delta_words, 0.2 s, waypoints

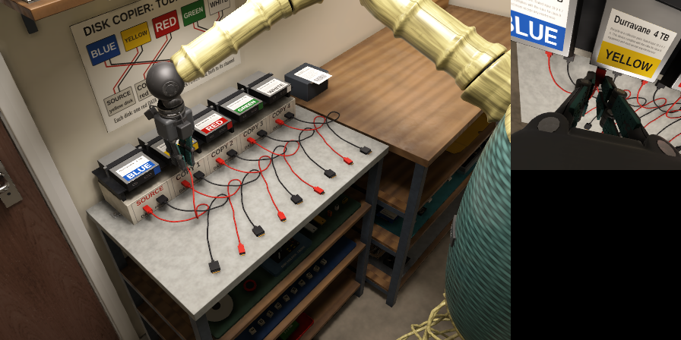R -243 717 892, -1 100 0, 71 1 71, 14. Camera 861, -5 65 76, 100 7 0

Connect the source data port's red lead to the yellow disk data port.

R left 6 down 1 away 6 tipleft 1 close 14
